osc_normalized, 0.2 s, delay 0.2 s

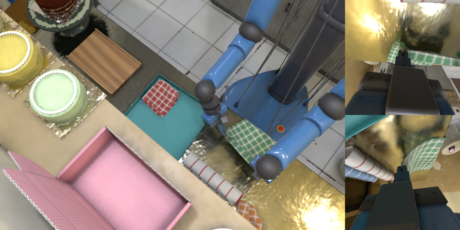R 531 -48 928, 8 54 -83, -99 10 -4, 2. L 553 163 934, -17 2 -98, -10 -99 0, 2. Base. Camera 864 76 2078, -20 -26 -94, -68 73 -5

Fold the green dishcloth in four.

[0.055, 0.033, 0.000, 0.002, 0.000, 0.044, 0.99, -0.002, 0.032, -0.002, 0.000, -0.012, 0.034, 0.97, 0.000, 0.000, 0.000]
